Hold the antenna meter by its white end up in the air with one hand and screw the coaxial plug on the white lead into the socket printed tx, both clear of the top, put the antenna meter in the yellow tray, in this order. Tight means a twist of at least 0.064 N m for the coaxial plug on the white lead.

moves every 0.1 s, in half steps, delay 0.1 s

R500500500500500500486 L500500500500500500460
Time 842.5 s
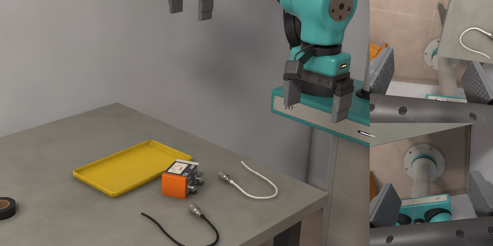C524 R509591622501600501434500575094 L562608505500600500433500575094

R498508486498498504500 L498506504500512500460
R499522466496496510500 L494514512500528500460
R497534448496496514500 L490520518500542500460
R498542436494494516500 L489522520500550500500
R498550422492490516500 L487526522500554500500
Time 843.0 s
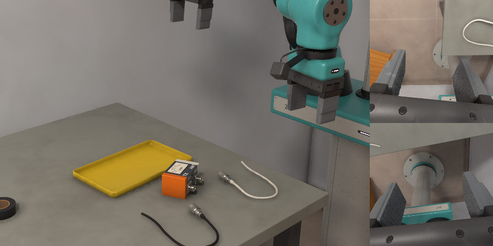C524 R508597614493600498432497573080 L560611507500600500453500588062

R498554416490490516500 L485528526498554500500
R498558410490488516500 L485530528498556500500
R498558410488486514500 L485530528500554500500
R498560406488486512500 L483532528500554498500
R500558410488486510500 L485530528500554500500
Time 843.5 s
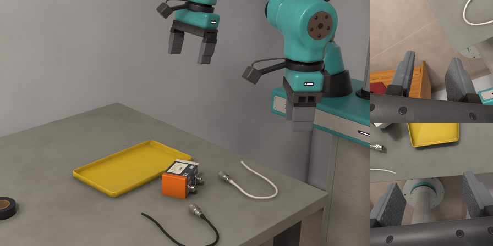C524 R507612590481597488425493566080 L557619514500600500502500600044

R500558408488484510500 L485530526500554500500
R500556408486482508500 L485528526500554500500
R500558414486482506500 L487526524500554500500
R500556422486482504500 L489522522500554500500
R500558434488480502500 L489522520500554500500
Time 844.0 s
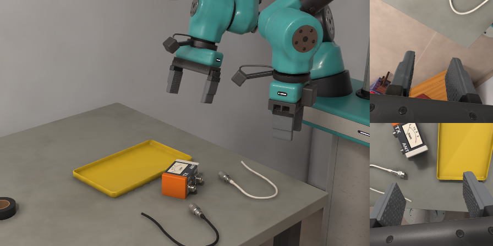C524 R507628567477594474416494554080 L553627521500600499552500586044

R501558446488480500500 L490522518500554500500
R501558460488482498500 L492520516500552500500
R501556474490486498500 L492518516500548500500
R498550486494492500500 L492514516500536500500
R500544494 L492514514502520500500
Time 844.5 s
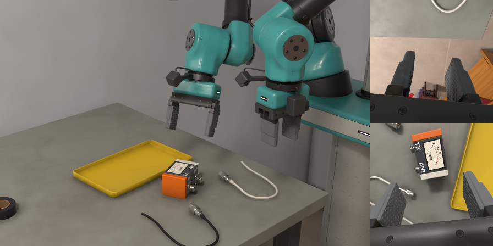C524 R508643555483591462409500541080 L551632526500600499585500553044

R500530500 L496510510502508500500
L498504504500502500500
hold
hold
R500504498500500500492
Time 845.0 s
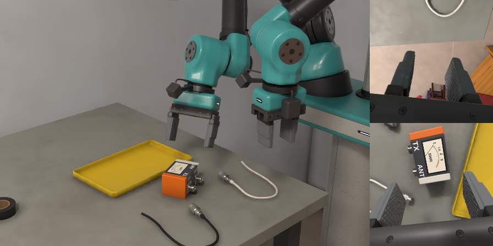C524 R508648555483591462409500541080 L550634528500600500588500547044

R498524498500498500500
R496544500
R494554496500496500500
R492548492
R492542488
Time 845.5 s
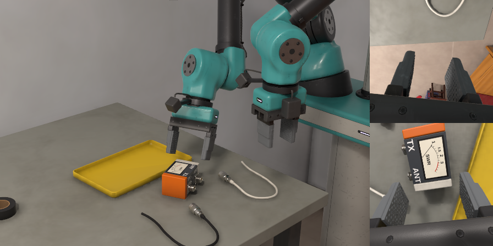C524 R507658554483591461408500539072 L550634528500600500588500547044

R494530488
R496518492
R498504498
hold
hold
R500500500500500500460
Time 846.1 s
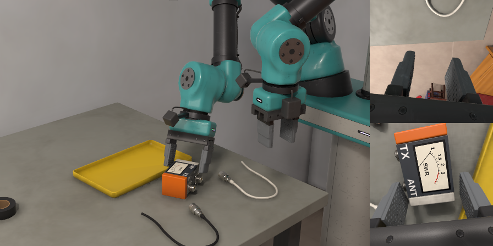C524 R506663552483591461408500539072 L550634528500600500588500547044

R500500500500500500460
R500500500500500500460
R500500500500500500460
R500500500500500500490
R500502500500500500490
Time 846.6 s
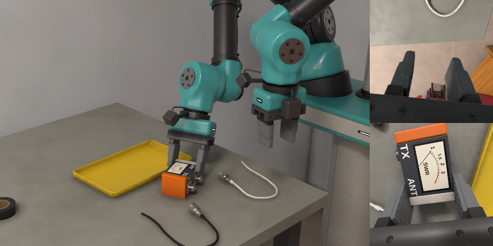C524 R506663552483591461408500539055 L550634528500600500588500547044

R500500500500500500490
R500498500500500500490
R500494500
R500488500
R500480500
R500470500502498502500
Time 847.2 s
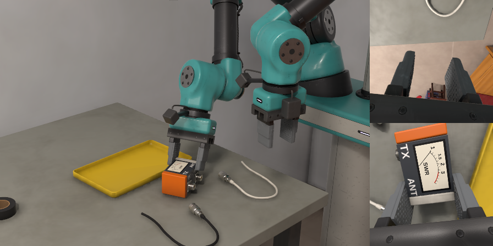C524 R506661553484591461408500539055 L550634528500600500588500547044

R498460502506494506500
R496454506512488512500
R492452512516482514500
R487448522520476513500
R485448530522472509500 L498502502
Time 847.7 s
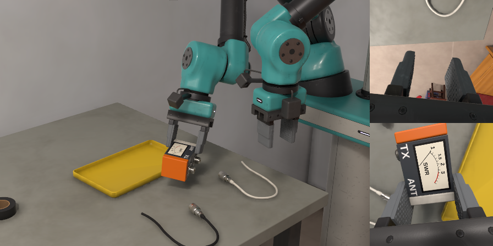C524 R504650555480593468405489528055 L550634528500600500588500547044

R483456538520468503500 L486510518
R479462543518466498500 L471522535
R479468545516462494500 L459532549
R481470542512458490500 L450538559
R481472538506456486500 L446538563
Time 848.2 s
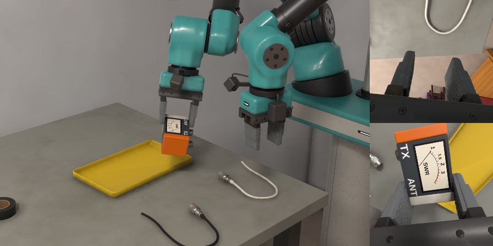C524 R500640565490597478401488493055 L543639536500600500588500547044

R485474536500452482500 L448540563
R487474532492450482500 L454544557
R487476528487448480500 L461548549
R489480524480450481500 L471550533
R489482522478456485500 L481550522
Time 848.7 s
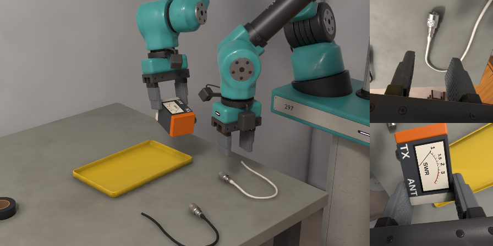C524 R497633573516595474414501450055 L531651551500600500588500547044

R489482522482470490500 L492548510
R490484518490484494500 L498540504
R494492512 L500522500
R498498504500498500500 L500508500
hold
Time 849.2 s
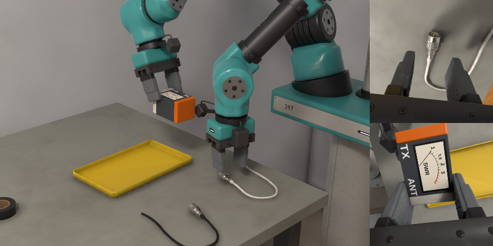C524 R495629578528591468425500434055 L529660553500600500588500547044

hold
L496514504500498500488
L494528508
L496534508
L498532506
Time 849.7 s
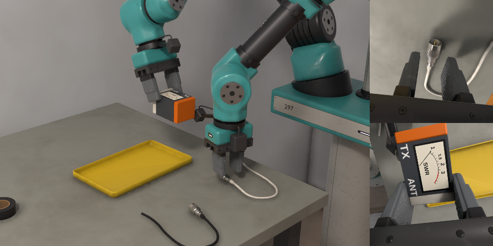C524 R495630578528591469425500433055 L529664554500600500588500548032

L498528502500498500500
L500520500
L500512500
hold
hold
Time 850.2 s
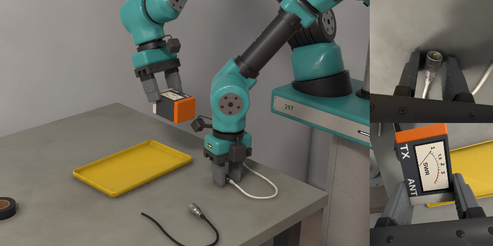C524 R495630578528591469425500434055 L528670555500600500587500549032

hold
L500500500500500500468
hold
hold
hold
hold
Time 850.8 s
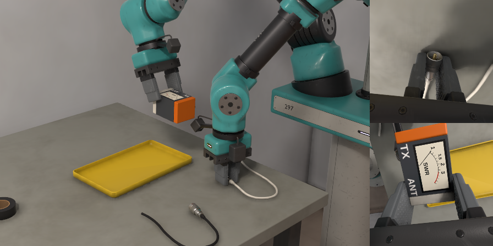C524 R495630578528591469425500434055 L528670555500600500587500549017

hold
R502498498498500498500 L500498500
R506496496498500494500 L500496500
R510492496498498490500 L502492498
R512490496496496484500 L504486496
R514490494495496478500 L506476494502498500500
R514490494493496472500 L508468492504494498500
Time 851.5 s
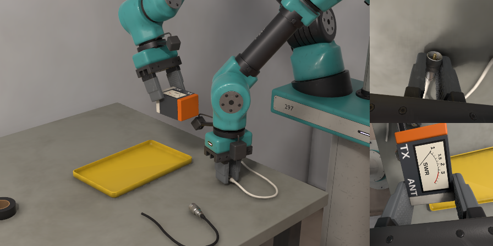C524 R497628577535588467426504432055 L529668554500600500587500549017

R516490494491496470500 L512458492508486494500
R516488492489496470500 L514452494516476490500
R516488492489496472500 L518444498526464487500
R516486492487496472500 L524438503534456483500
R518486492485496472500 L528430509541452481500
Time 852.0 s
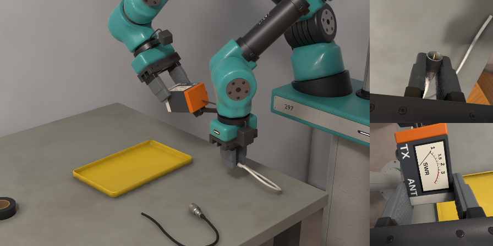C524 R501625575557573462431517429055 L532657553505599512577488563017

R516486492483498474500 L530430515545452481500
R514486492481500473500 L532428519546454483500
R514486492479500473500 L535428523548454485500
R514488492479500473500 L535428525550456487500
R512488492477502473500 L533428525552456489500
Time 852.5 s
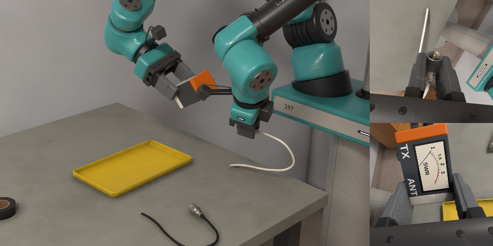C524 R506622573573550453437520425055 L540638557506585552540450577017

R512486492477504475500 L531428525554458491500
R510486494475504475500 L531426525554460493500
R510486492473504477500 L525426525554462497500
R510488492473506477500 L515428526556462501500
R510488494473508479500 L501432528558464504500
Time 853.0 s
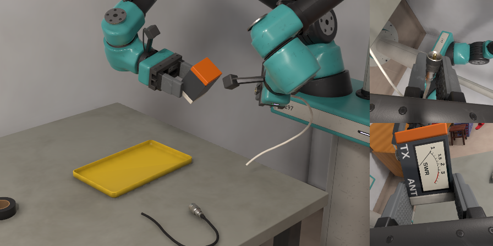C524 R509618570579520442439516422055 L548618564485551584510416553017

R508488494473510479500 L485440530556466507500
R506486494470512481500 L473450529556466511500
R506488496470514481500 L465460527556464513500
R506490496470514483500 L461472523554466515500
R506490496470514483500 L461478519550468519500
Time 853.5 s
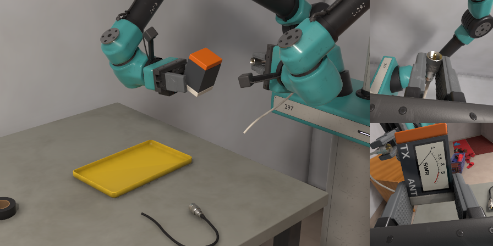C524 R511615569573490433433507426055 L544603572454503589506400507017

R504490494476514485500 L464484515542472517500
R504492496482512490500 L468490513532478515500
R504492498486508494500 L474492511522486511500
R506494498 L478496511512494504500
L482498510504498502500
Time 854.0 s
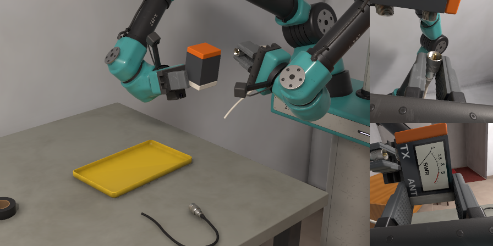C524 R512613567563468429425500433055 L535598576438468571522405476017

R502498498 L486498508
L490498506
hold
hold
hold
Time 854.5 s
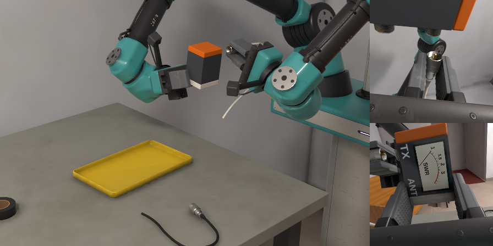C524 R513612567563467429425500433055 L531598578438466570523406475017

hold
hold
hold
hold
hold
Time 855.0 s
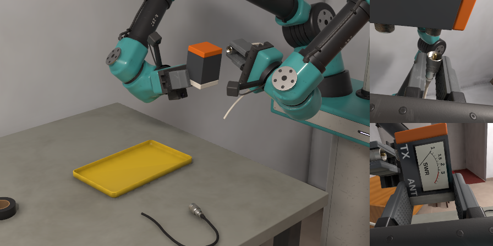C524 R513612567563467429425500433055 L532598578438466570523406475017

hold
hold
hold
L486504498
L474508495
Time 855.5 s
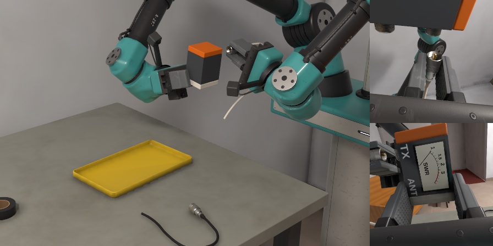C524 R513612567563467429425500433055 L531598578438466570523406475017

L476508493
L486502492
L492500492
L494500494
L494500496
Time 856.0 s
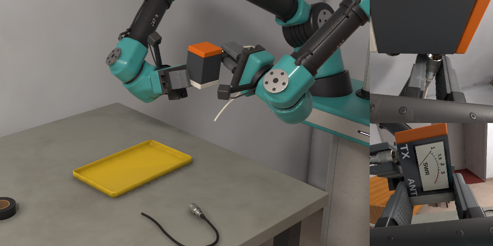C524 R513612567563467429425500433055 L527599576438466570523406475017

L494500496
L496498496
L496500496
hold
L498500498
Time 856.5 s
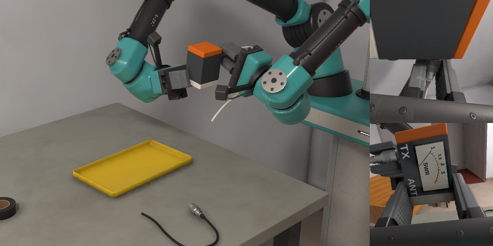C524 R513612567563467429425500434055 L526599575438466571523406474017

R502498500498500500500
hold
hold
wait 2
R500498504506500506500 L500500500492498494500
R496494508514500514500 L500502502484498486500
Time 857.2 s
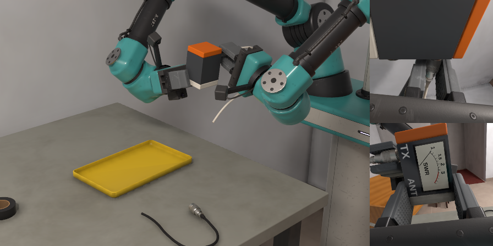C524 R513612567563468429425500434055 L525599575438466571522406475017

R492490512523500523500 L500500502475498477500
R490490512529500527500 L500502500469498471500
R490486512531500529500 L500500500465498467500
R490484512533500531500 L500502498465498467500
R490482512533500531500 L500502500465500467500
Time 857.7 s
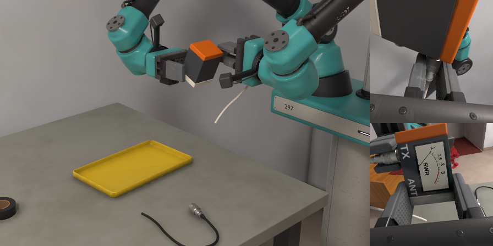C524 R510610570567501425425500433055 L525600576434501575499400501017

R490482512531500531500 L500504498465500467500
R492480510531500531500 L500502500465500467500
R492478508531500531500 L502502498465500467500
R492478508531500529500 L500502498467500467500
R494478506531500529500 L500502498467500467500
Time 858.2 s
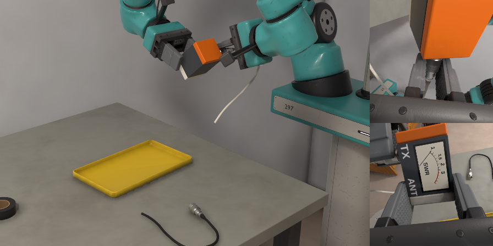C524 R508605572560542432425500434055 L526600575440544567471410533017

R496478506531500531500 L502502498465500465500
R496478504531500531500 L502502498467500467500
R496476502531500529500 L502502498467500467500
R498478500531500529500 L502504496467500467500
R500476502531500531500 L502504498467500467500
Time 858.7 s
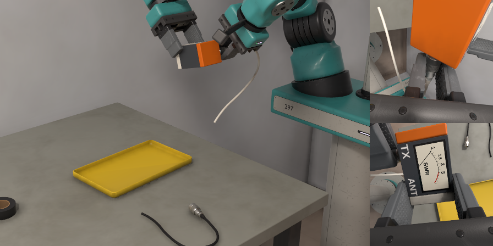C524 R507600573544575451425501434055 L526600575459578546448438559017

R500478500529500529500 L502504498469500469500
R502480500523498523500 L502502498473500473500
R502486498518498514500 L502504498480500481513
R500492500508498508500 L502504498490500490500
hold
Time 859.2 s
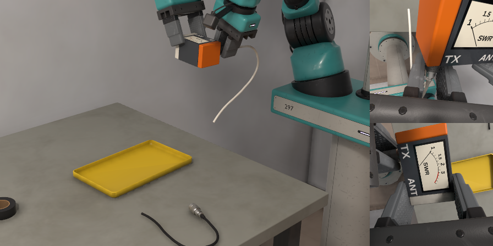C524 R508595573525592471425500433055 L526601575477594524437467571023

R502500500500500498500
hold
R500500500 L500500502
R500500500500500500500
hold
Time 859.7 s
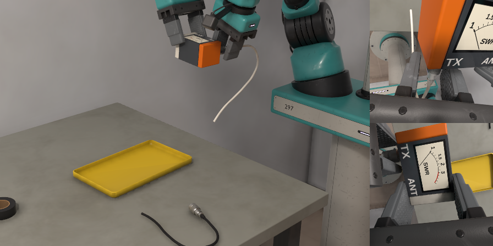C524 R508595573526592471425500433055 L526601575478595524437467571030

hold
hold
hold
hold
hold
R498504502490500490500 L500500502512500510500
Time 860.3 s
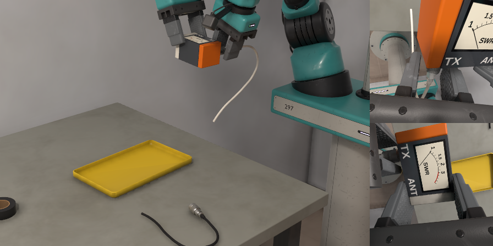C524 R508595573525592471425500433055 L526601575478595524437467571030

R498514504477500479500 L500498506523500521500
R498524504465500467500 L500498504537500533500
R498528502455500457500 L500498504547500543500
R500530500449498453500 L500500500553500547500
R502528498449498455500 L498498502553500547500
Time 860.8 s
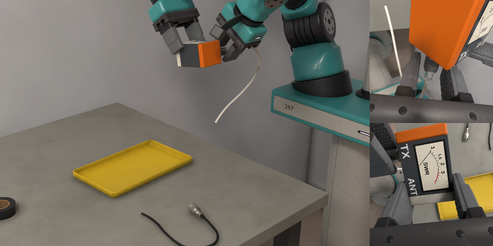C524 R508600573544575451425500434055 L526601576459578547448437558030

R504530494449500453500 L498496500553500549500
R506528492449500453500 L500496500553500549500
R510526488449500453500 L500496498555500549500
R512524484447500453500 L500496498555500551500
R514522484447500453500 L500496500555502551500
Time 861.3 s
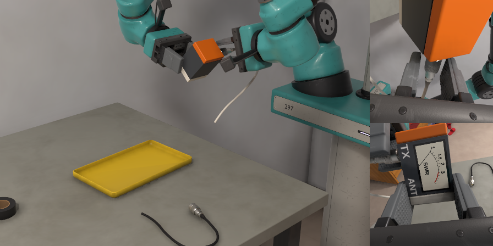C524 R509608571565522427425500433055 L526600576435524573484403517030

R514520482449500453500 L500496498555502549500
R517516480449500453500 L500498496555500549500
R519512480449500455500 L502498496553500547500
R514510484457500463500 L504500496543500541500
R510506488469500473500 L502500498531500531500
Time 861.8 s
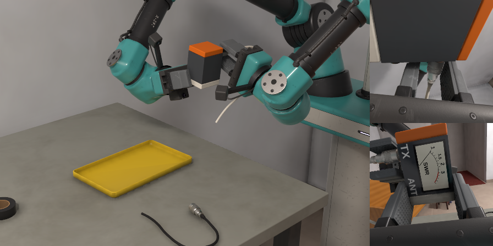C524 R514612566561460431425500434055 L526599576439459568527409469030

R506502494482500486500 L502500500518500516500
R502500498494500494500
hold
L500500500
R500500500502500502500 L500500500498500498479
